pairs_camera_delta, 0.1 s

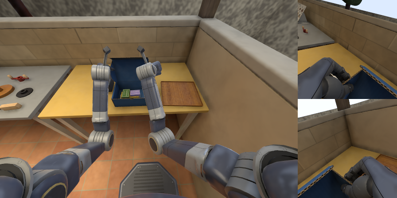R 5 -200 646, -37 -12 92, 87 -41 29, 0, tips 16 39 124, 21 55 127, 4 51 125, -13 46 121, -27 49 109. L -238 -191 639, 30 -15 94, 91 34 -24, 0, tips 16 -42 124, 20 -57 127, 4 -53 124, -12 -48 121, -27 -51 109. Base. Head -2 50. Camera 582, 0 -64 -77

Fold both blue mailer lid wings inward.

R: position x=-14 y=+14 z=-5 rotation rx=+4.0 ry=+1.7 rz=+2.8 thumb thumb_x=+1 thumb_y=+18 thumb_z=-7 index index_x=-1 index_y=-15 index_z=-6 middle middle_x=+0 middle_y=-5 middle_z=-2 ring ring_x=+0 ring_y=+0 ring_z=+0 little little_x=+0 little_y=-1 little_z=+0 | L: position x=+15 y=+12 z=-2 rotation rx=+4.0 ry=-1.6 rz=-2.4 thumb thumb_x=+1 thumb_y=-16 thumb_z=-6 index index_x=-1 index_y=+15 index_z=-5 middle middle_x=+0 middle_y=+3 middle_z=-1 ring ring_x=+0 ring_y=+1 ring_z=+0 little little_x=+0 little_y=+1 little_z=+0 | base forward=+0 left=+0 turn_left=+0.0 | head pan=-0.1 tilt=+0.0
